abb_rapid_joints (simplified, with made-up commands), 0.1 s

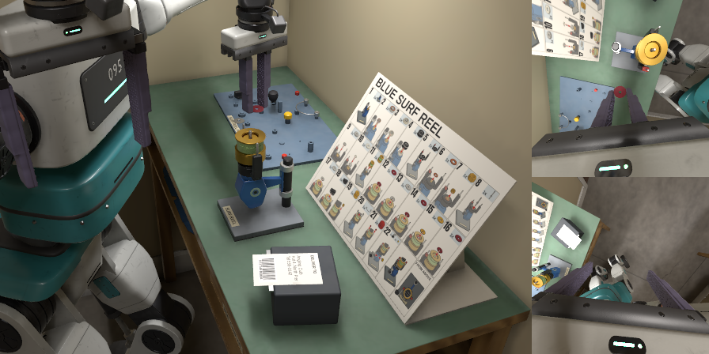R joints 165 61 -111 115 143 -115 99, 243 -278 405, 0 0 -100, -63 -78 0, 128. L joints 99 66 -76 131 107 -104 28, 319 258 210, 1 1 -100, -63 -77 -1, 28. Torso joints 318. Base. Camera 552 -786 757, -16 81 -56, 98 20 1
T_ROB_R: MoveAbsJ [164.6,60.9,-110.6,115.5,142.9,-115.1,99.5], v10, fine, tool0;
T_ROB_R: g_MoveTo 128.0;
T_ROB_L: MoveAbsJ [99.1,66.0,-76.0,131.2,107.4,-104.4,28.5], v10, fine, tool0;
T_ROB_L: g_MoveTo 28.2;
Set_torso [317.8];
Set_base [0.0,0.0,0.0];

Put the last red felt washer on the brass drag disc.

T_ROB_R: MoveAbsJ [164.6,60.9,-110.6,115.5,142.9,-115.0,99.5], v10, fine, tool0;
T_ROB_L: MoveAbsJ [101.6,55.8,-75.6,128.2,110.6,-104.4,40.6], v500, fine, tool0;
T_ROB_L: g_MoveTo 0.8;
